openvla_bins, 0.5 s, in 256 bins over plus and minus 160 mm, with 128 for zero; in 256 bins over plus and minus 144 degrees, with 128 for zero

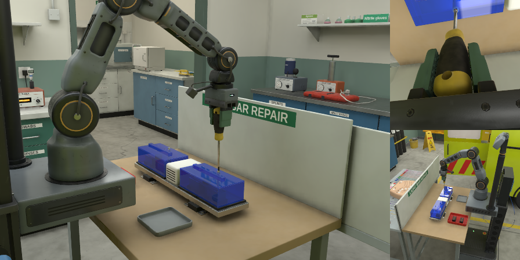R 77 -26 1160, -1 97 24, -60 -20 78, 33. Base. Camera 513, 2 -97 -23

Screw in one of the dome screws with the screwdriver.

128 127 129 129 81 117 44 128 128 128
